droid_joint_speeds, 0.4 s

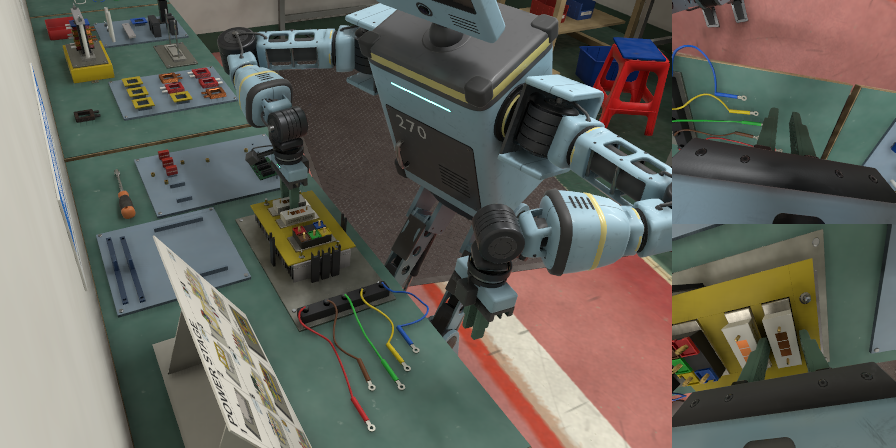R joints 109 49 -100 129 79 -81 96, 367 -187 73, -1 1 -100, -25 -97 -1, 43. L joints 126 78 -105 120 -90 86 23, 403 390 142, 1 0 -100, 32 95 0, 17. Torso joints 433. Base. Camera 1075 756 911, -54 -59 -61, -76 65 3

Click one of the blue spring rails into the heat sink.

[0.04, 0.01, 0.04, 0.02, 0.06, -0.04, 0.00, 0.63, 0.00, 0.00, 0.00, 0.00, 0.00, 0.00, 0.00, 0.84, 0.000, 0.000, 0.000, 0.000]
